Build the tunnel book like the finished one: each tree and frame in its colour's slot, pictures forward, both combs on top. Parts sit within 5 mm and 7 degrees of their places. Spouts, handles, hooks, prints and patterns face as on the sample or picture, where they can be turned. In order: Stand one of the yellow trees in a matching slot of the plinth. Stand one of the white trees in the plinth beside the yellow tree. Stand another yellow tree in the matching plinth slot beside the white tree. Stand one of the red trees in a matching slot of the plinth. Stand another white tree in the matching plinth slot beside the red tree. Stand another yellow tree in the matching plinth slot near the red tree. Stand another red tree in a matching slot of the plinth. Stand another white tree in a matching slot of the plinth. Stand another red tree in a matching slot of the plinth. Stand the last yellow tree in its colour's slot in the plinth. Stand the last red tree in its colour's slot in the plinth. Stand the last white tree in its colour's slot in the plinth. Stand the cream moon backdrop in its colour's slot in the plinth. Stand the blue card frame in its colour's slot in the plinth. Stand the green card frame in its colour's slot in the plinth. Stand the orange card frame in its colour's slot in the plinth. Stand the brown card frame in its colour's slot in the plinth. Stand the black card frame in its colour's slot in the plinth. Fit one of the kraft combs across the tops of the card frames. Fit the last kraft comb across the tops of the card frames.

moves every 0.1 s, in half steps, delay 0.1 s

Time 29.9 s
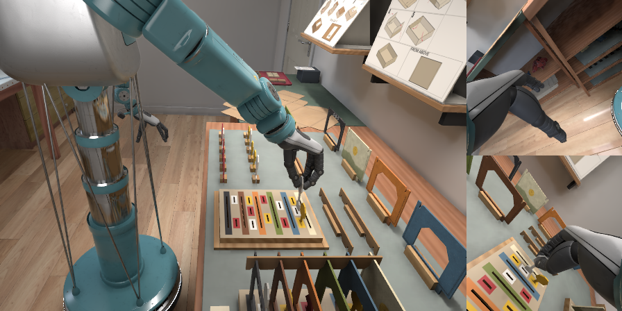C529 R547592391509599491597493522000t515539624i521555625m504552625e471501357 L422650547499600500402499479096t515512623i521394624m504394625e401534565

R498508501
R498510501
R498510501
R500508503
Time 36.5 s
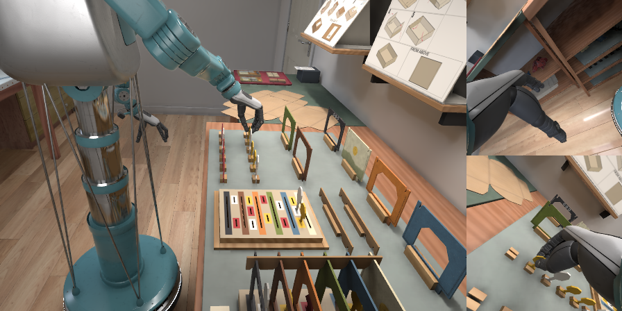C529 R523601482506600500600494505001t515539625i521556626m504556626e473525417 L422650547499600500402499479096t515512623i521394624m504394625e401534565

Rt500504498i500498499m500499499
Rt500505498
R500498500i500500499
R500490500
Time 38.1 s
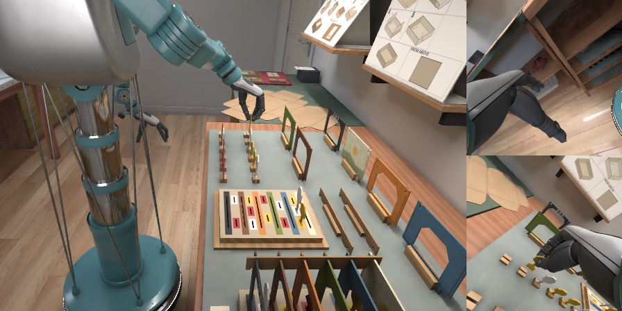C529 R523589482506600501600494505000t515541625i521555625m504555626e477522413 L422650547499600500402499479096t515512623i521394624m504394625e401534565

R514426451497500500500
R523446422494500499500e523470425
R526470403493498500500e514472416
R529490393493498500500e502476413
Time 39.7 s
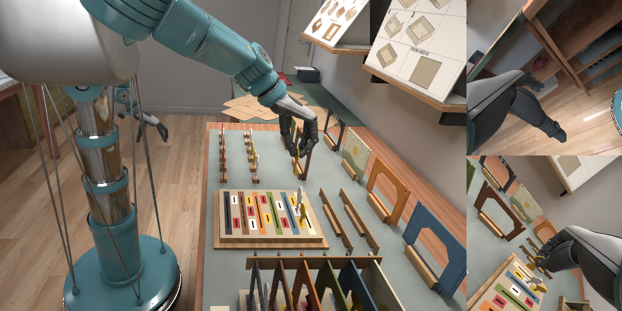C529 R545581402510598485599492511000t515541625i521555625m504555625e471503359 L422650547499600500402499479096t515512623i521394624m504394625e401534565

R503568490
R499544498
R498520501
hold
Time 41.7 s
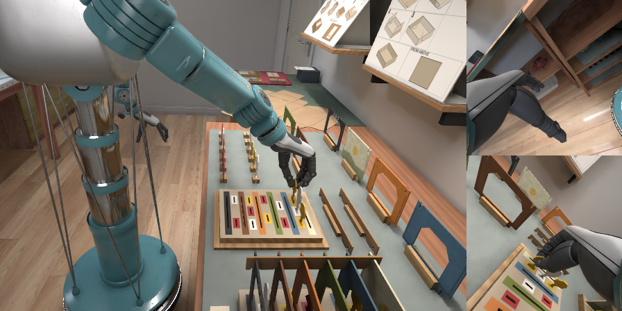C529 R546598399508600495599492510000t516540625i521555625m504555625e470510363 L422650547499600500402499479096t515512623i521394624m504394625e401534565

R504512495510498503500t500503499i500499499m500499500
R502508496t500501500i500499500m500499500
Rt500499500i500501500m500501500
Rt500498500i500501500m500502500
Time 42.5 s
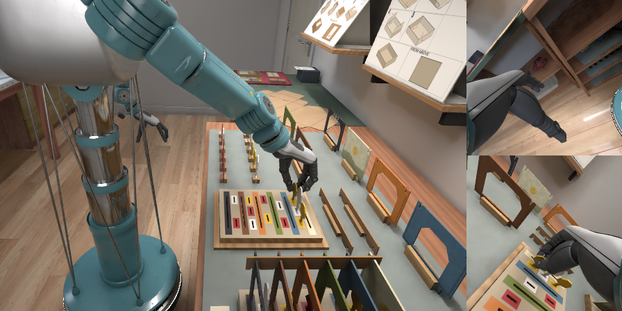C529 R546600398507600500599493510005t515537625i522558625m504558625e470510363 L422650547499600500402499479096t515512623i521394624m504394625e401534565

hold
hold
R500498500
R500486503
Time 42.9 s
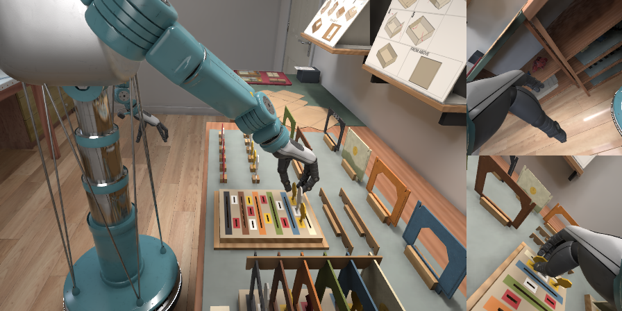C529 R546600398507600500599493510014t515532625i522561625m504561625e470510363 L422650547499600500402499479096t515512623i521394624m504394625e401534565

R497470507
R487452526
R473444549
R459458573501502502500e501490494
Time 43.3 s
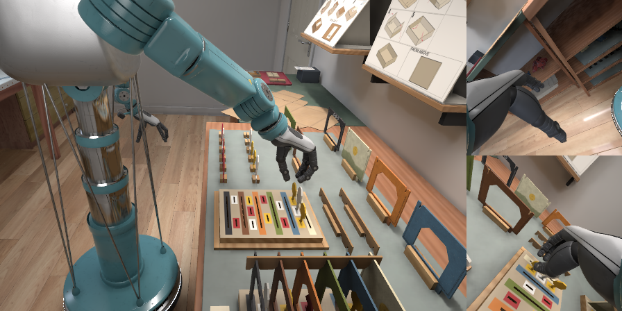C529 R544593402507600500599493510014t515532625i522561625m504561625e470507360 L422650547499600500402499479096t515512623i521394624m504394625e401534565

R450480592e504510512
R447494602e508526529
R444500601500502500500e508532536
R444500601
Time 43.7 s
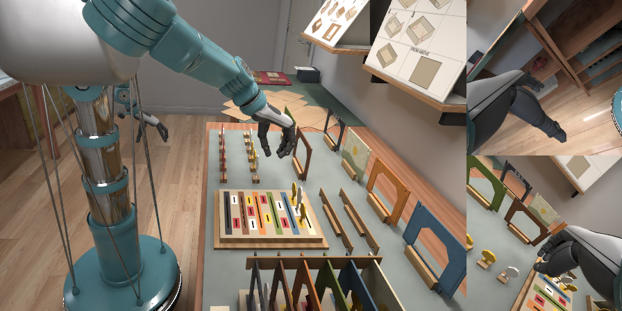C529 R533588421506600501599494509014t515532625i522561625m504561625e470508362 L422650547499600500402499479096t515512623i521394624m504394625e401534565

R444502601500502500500
R446500600
R444500601498502501500e508538566
R446500603e508536573
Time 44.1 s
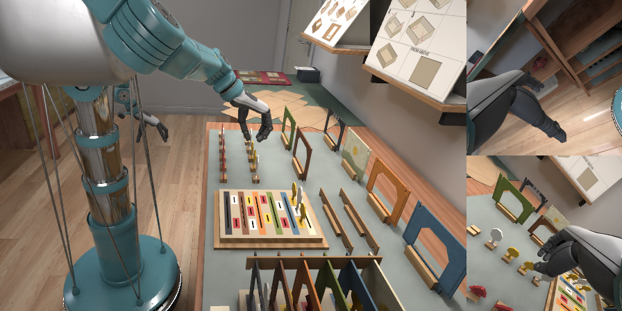C529 R521589443506600500600494508014t515532625i522561625m504561625e471517373 L422650547499600500402499479096t515512623i521394624m504394625e401534565

R447500602500502500500e504534578
R446502600e499534582
R445502598500502500500e494532585
R447504594e489528584
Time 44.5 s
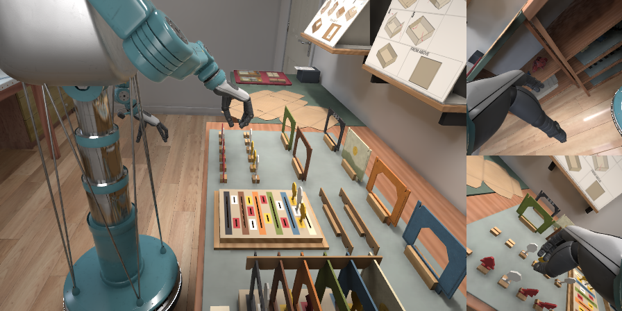C529 R510589464506600500600494506014t515532625i522561625m504561625e472524389 L422650547499600500402499479096t515512623i521394624m504394625e401534565

R454506587e485522579
R467512560e486516559
R482516533501502502500e490510534
R492512513
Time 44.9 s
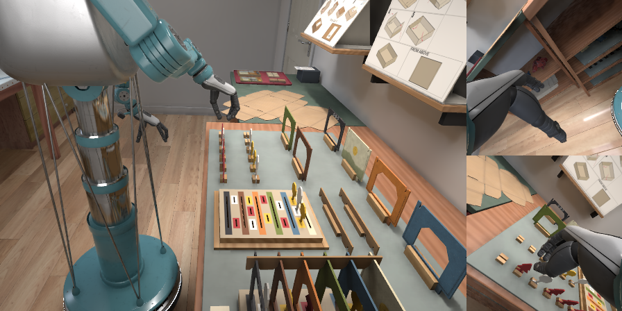C529 R501591480506600500600494505014t515532625i522561625m504561625e470529406 L422650547499600500402499479096t515512623i521394624m504394625e401534565

hold
hold
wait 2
R500510500
R500520500
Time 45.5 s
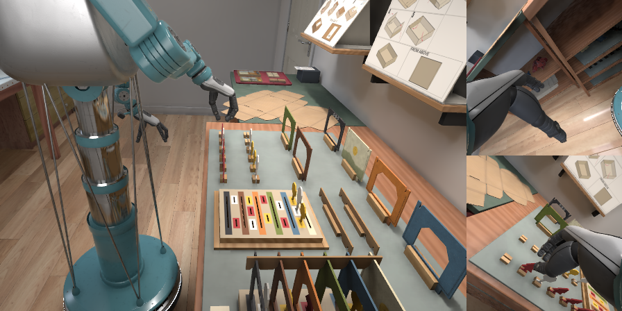C529 R500592481506600500600494505014t515532625i522561625m504561625e469530407 L422650547499600500402499479096t515512623i521394624m504394625e401534565

R500534500499498498500
R500544500
R500540500
R500528500
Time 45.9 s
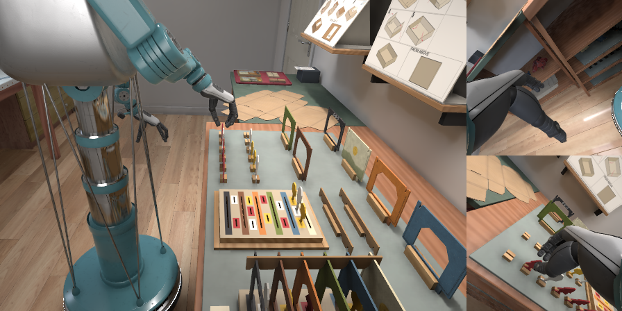C529 R501598481506600500600494505014t515532625i522561625m504561625e467531409 L422650547499600500402499479096t515512623i521394624m504394625e401534565

R500514500
hold
hold
Rt500505500i500498500m500497500
Rt500507500i500496500m500495500
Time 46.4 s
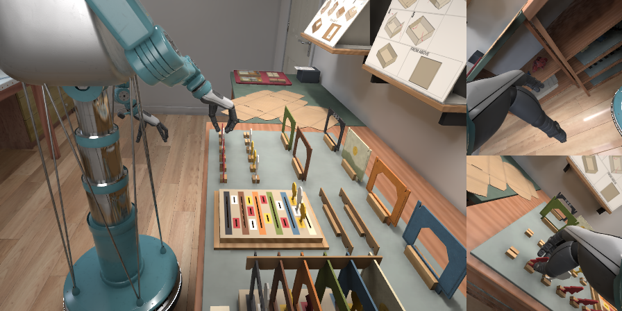C529 R500602481506600500600494505014t515532625i522561625m504561625e466532410 L422650547499600500402499479096t515512623i521394624m504394625e401534565

Ri500495500m500495500
Rt500506500i500495500m500495500
Rt500506500i500495500m500495500
Ri500495500m500495500
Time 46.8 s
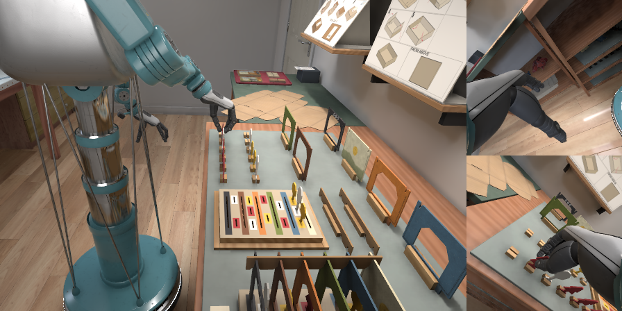C529 R501602481506600500600494505002t515538625i522556625m504556625e466532410 L422650547499600500402499479096t515512623i521394624m504394625e401534565

Rt500503499i499498500m500499500
Rt500505498i499499499m500499499
R500500500
R500494500
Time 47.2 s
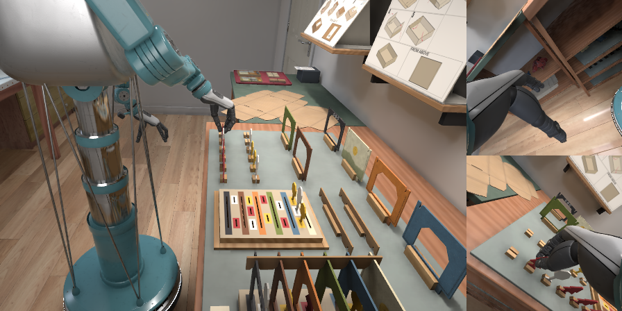C529 R501602481506600500600494505000t515540625i521554626m504555626e466532410 L422650547499600500402499479096t515512623i521394624m504394625e401534565

R500486500
R501474502
R501466502
R500470500e513490493
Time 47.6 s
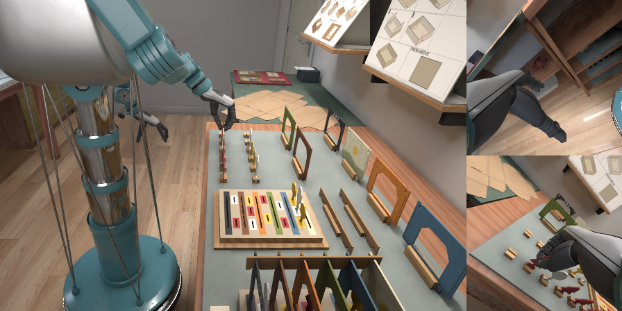C529 R501599481506600500600494506000t515541625i521555625m504555626e466532409 L422650547499600500402499479096t515512623i521394624m504394625e401534565

R500480500
hold
hold
hold
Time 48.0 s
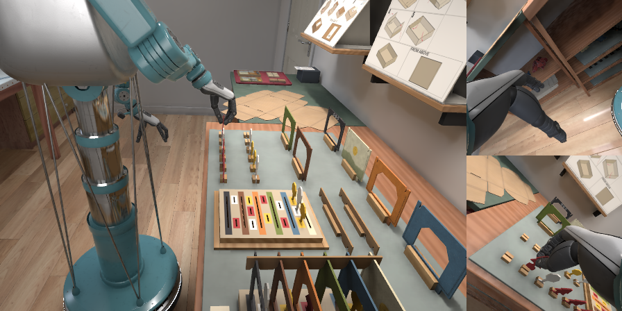C529 R501595481506600500600494505000t515541625i521556626m504555626e468530408 L422650547499600500402499479096t515512623i521394624m504394625e401534565

R500486500
R500468500
R502440496
R505422489e524480478
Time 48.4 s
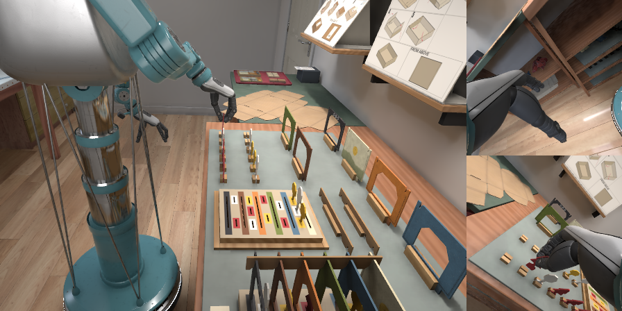C529 R501591481506600500600494506000t515541625i521556626m504555626e469530407 L422650547499600500402499479096t515512623i521394624m504394625e401534565

R516434457e525476453
R529460423497500500500e521474426
R535482401494498499500
R539494396494498499500
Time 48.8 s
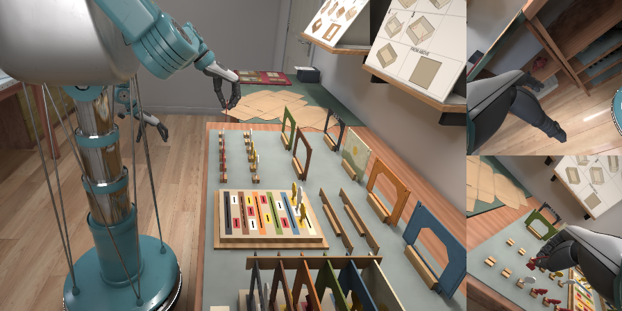C529 R504578472507600499600493506000t515541625i521556626m504555626e473525397 L422650547499600500402499479096t515512623i521394624m504394625e401534565

R538500394494498499500
R538502394494498499500e494462413
R539500396494498499500e494456419
R539500396494498499500e489456422
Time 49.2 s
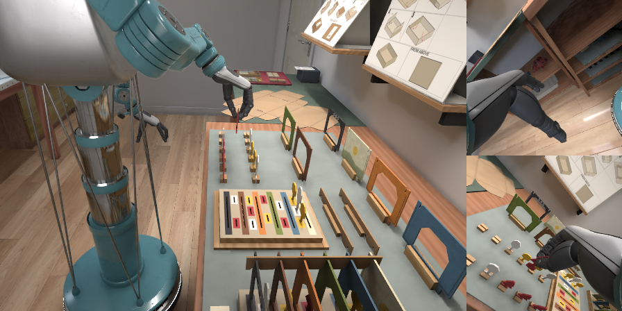C529 R512578450508600495599493508000t515541625i521556626m504555626e473519378 L422650547499600500402499479096t515512623i521394624m504394625e401534565

R538500394494498499500e482458427
R538500394494498499500e478456432
R539500396494498499500e479454439
R539500396494498499500e478454445
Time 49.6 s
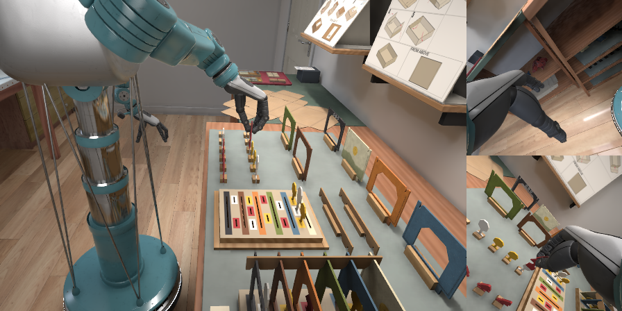C529 R520578427508599492599492510000t515541625i521556626m504555626e469509362 L422650547499600500402499479096t515512623i521394624m504394625e401534565

R539500396494498499500
R538500394494498499500t500503499m500498499
R538500394496498498500
R538504394496498498500
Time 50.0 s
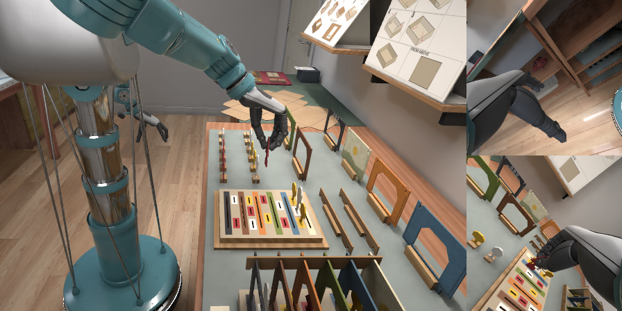C529 R529577405509599488599492512000t515541625i521556626m504555626e465500351 L422650547499600500402499479096t515512623i521394624m504394625e401534565

R537514400494500499500
R534528410494500499500
R521556443e504516509
R510578476e510536525
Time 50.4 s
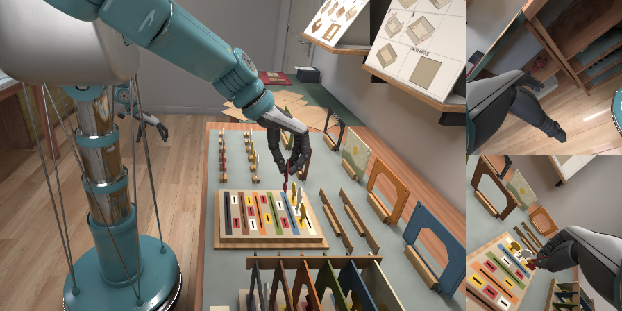C529 R537581383510598484599492513000t515540625i521555626m504554626e461496347 L422650547499600500402499479096t515512623i521394624m504394625e401534565

R502570496499500498500e509538526
R498544501
R498520501
hold
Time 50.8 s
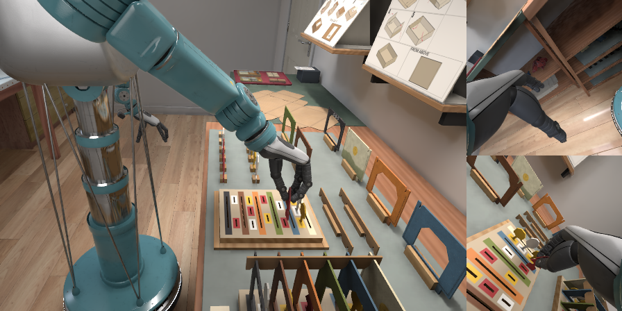C529 R538594380511598484599491513000t515540625i521555626m504554626e463503351 L422650547499600500402499479096t515512623i521394624m504394625e401534565

hold
R501500502
hold
R500502503
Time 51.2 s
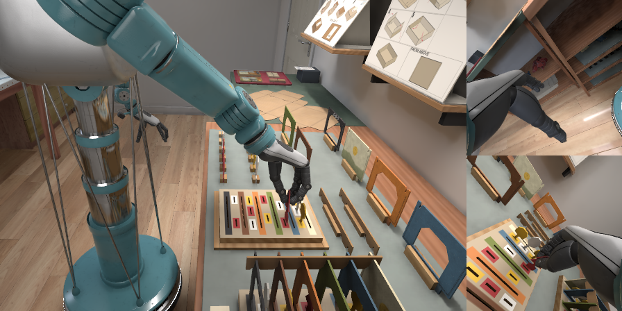C529 R538595380511598484599491513000t515540625i521555626m504554626e463503352 L422650547499600500402499479096t515512623i521394624m504394625e401534565

R500504503
R498506501
R500506500
R500506500
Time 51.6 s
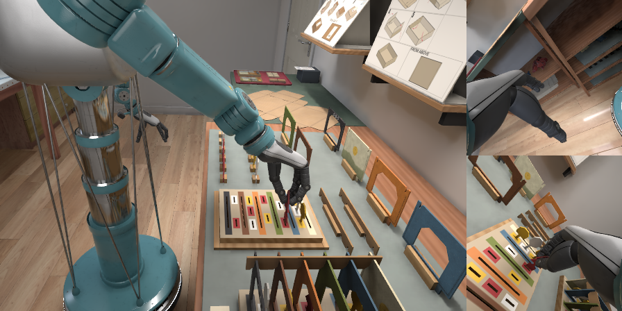C529 R538596380511598484599491513000t515540625i521555626m504554626e463504352 L422650547499600500402499479096t515512623i521394624m504394625e401534565

R500508500
R500508503
R500506503503498500500
R500506497510500500500
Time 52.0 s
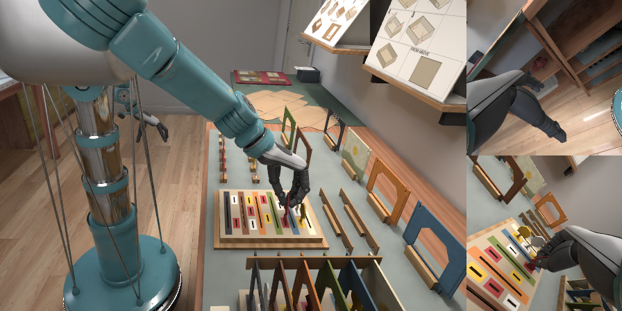C529 R538597381511598484599491513000t515540625i521555626m504554626e463505353 L422650547499600500402499479096t515512623i521394624m504394625e401534565

R500504490516500501500
R499502491513500501500
R499500496
hold
